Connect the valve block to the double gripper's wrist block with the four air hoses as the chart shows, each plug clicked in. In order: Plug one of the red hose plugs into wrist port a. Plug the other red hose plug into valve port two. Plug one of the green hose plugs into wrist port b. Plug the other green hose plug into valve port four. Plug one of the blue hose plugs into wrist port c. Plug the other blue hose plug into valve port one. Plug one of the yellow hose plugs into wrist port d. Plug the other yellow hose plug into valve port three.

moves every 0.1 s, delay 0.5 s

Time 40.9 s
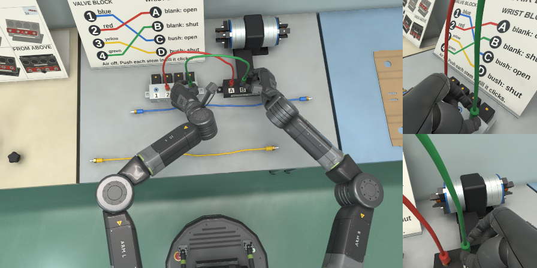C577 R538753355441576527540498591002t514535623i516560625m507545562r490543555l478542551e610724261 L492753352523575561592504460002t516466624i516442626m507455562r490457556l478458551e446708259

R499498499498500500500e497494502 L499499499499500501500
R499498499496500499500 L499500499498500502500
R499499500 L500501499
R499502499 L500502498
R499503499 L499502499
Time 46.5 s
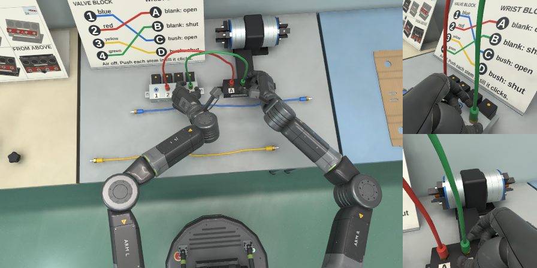C577 R538758355443577529540496592015t515526624i515569626m506543572r490540564l478540556e610726260 L492758351518575563591511460016t515475625i515431625m506457572r490460564l479461557e449710259

R515482492499499497500e513486497 L495479481499502503500
R520480491498498491500e512482497 L495477476496506507500
R520484492497497486500 L496479476495509511500
R517488495497496484500 L497485478494511514500
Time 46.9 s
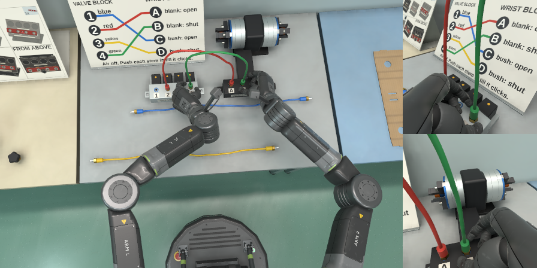C577 R538758355443577529540496592015t515526624i515568625m506543573r490540566l479539559e610726260 L492758351518575563591511460016t515475625i515431625m506457574r490460566l478461559e449710259

R513493496497496484500 L499492481493512515500e492484496
R513494497497497485500 L500494483493512514500e494483496
R513495497497497485500 L498495483493512514500
R514496497497496485500 L495496483494512515500
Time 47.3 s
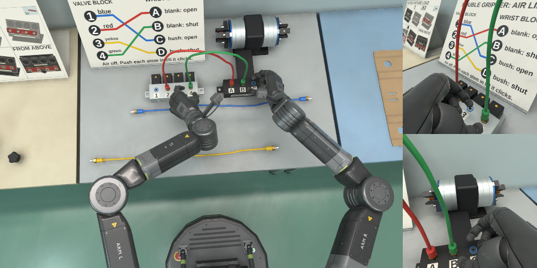C577 R545751352448581527538494592015t515526624i515568625m507544575r490540566l479539559e615721259 L490750343516578560588516455016t515475625i515431625m506457574r490460566l478461559e443705258

R513497496497496484500 L490499486493512515500
R514498497497496484500 L486500490493512514500
R514498498497496484500 L483501494493512514500
R514500498497497485500 L482501497494512515500
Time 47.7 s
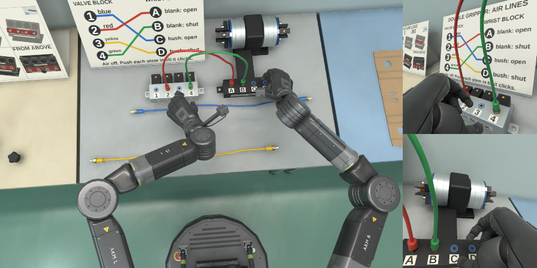C577 R552749351467592521532490594015t515526624i515568625m507544575r490540566l479539559e615715259 L490747335509586550574528439016t515475625i515431625m506457574r490460566l478461559e438698255

R513500497497497485500 L482501499494511514500e492490494
R514500497497496485500 L483501499494511514500
R514500498497496484500 L482500500494512514500
R513501498498496484500 L482502501493512514500
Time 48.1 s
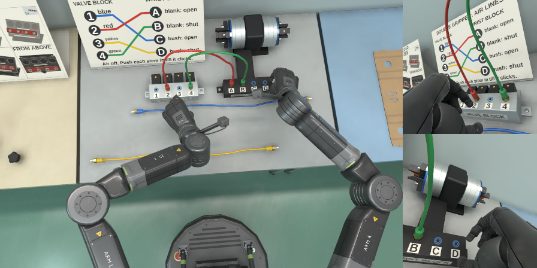C577 R559749350487598515524488596015t515526624i515568625m507544575r490540566l479539559e614711260 L485747330498591541555535424016t515475625i515431625m506457574r490460566l478461559e434693253

R513501498498497485500e496492502 L482501502493512514500
R514501497497497485500 L482502502494512515500
R514501497497496485500 L483502501494512515500e496493495
R514501497497496484500 L483501501494512514500e497490495
